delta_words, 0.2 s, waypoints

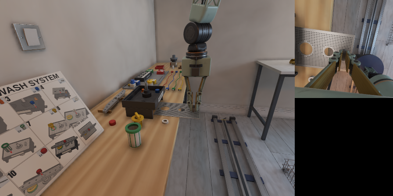R 212 332 652, 1 100 0, 95 -1 -30, 11. Base. Camera 1162, -3 39 92, 100 7 0

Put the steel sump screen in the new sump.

R left 23 down 1 away 8 tipaway 0 close 11 B500500500
